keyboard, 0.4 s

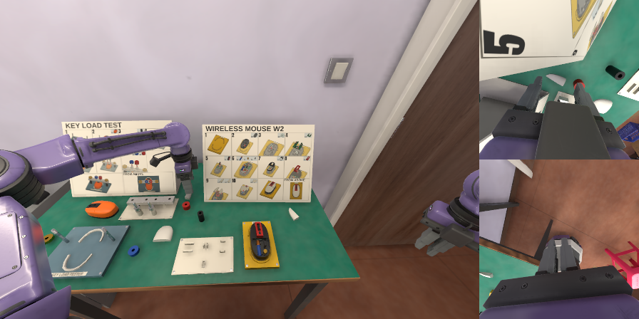R 481 423 197, 0 100 0, 64 0 -77, 12. L -196 447 445, 0 100 -1, 20 -1 -98, 65. Base. Camera 1335, 0 60 80, 100 0 0

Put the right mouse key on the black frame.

L> f3 w1
